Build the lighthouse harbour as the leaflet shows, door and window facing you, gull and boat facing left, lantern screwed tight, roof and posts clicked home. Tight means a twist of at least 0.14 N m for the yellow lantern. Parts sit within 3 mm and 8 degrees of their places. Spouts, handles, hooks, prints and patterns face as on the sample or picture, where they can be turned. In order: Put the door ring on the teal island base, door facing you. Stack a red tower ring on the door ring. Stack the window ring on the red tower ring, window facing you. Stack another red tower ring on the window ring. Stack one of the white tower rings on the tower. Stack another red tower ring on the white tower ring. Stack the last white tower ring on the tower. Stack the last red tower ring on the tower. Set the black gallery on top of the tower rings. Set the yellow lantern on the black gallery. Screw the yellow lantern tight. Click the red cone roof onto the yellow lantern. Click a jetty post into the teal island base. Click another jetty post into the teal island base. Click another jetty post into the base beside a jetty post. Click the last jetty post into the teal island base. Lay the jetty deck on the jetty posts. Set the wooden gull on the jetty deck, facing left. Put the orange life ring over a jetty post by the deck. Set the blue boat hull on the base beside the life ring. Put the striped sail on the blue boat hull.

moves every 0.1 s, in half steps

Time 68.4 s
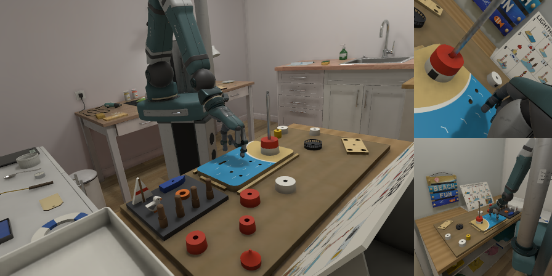C520 R513577427494600496562501421040t515509624i515584625m506543575e471447488

R556500411
R559500410
R558500412
R558500412
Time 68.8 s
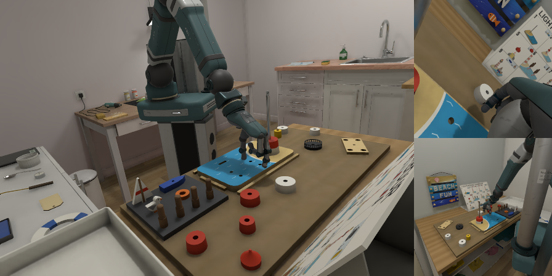C520 R526577408494600497562501421040t515509624i515584625m506543575e477455478

R560498413
R558498417
R548500430
R536500446
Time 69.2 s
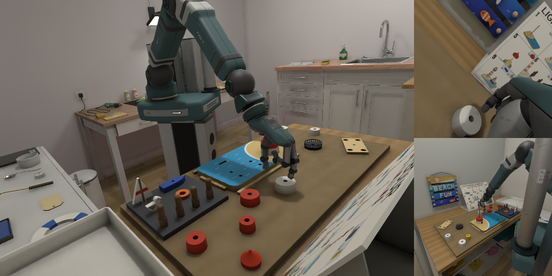C520 R536577393494600497562501421040t515509624i515584625m506543575e483465470

R520500472
hold
hold
hold
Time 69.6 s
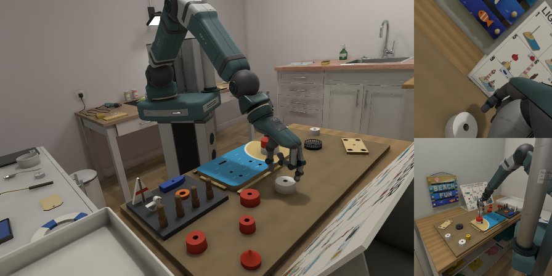C520 R539577389494600496562500421040t515509624i515584625m506543575e484468468

R504516502498498499500
R506534505
R505540504
R504534502
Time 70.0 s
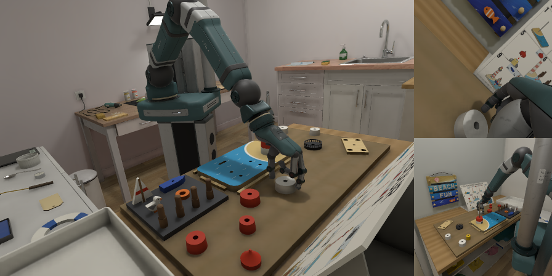C520 R539583390495600495563500422040t515509624i515584625m506543575e485470466

R502518501
hold
hold
Rt500506500i500495500
hold
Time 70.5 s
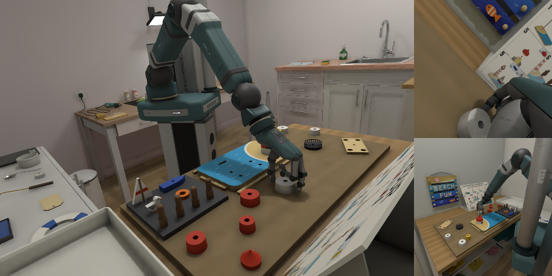C520 R540585390495600495563500422038t515510625i515583625m506543575e486472465

Ri500495500
Rt500504500i500495500
Ri500495500
Rt500503500i500495500
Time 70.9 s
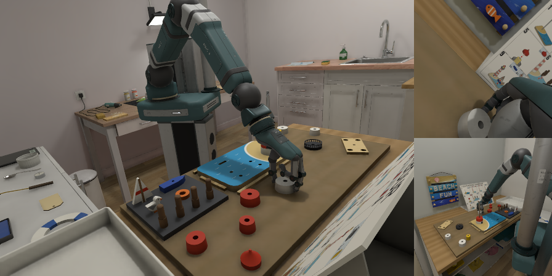C520 R540585390495600495563500422029t515516625i515577626m506543575e486472465

Rt500500499i500499500
Rt501505499i501495499m500500499
Rt501511498i501490498m500500497
Rt501513499i501487498
